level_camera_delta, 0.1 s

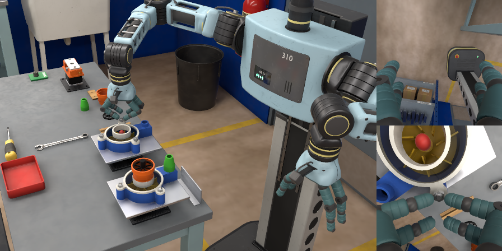R -184 739 1176, 1 100 0, -99 1 13, 12, tips 19 -14 109, 19 14 109, -19 13 109, -19 -13 109. L 280 637 691, 0 100 0, -64 0 77, 112, tips 19 66 131, 19 -66 131, -19 -66 131, -19 66 131. Base. Camera 1682, 2 54 84, 100 -3 0

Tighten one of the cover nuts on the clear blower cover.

R489500497500430500499t500500500i500500500m500500500r500499501 L500500500 B500500500
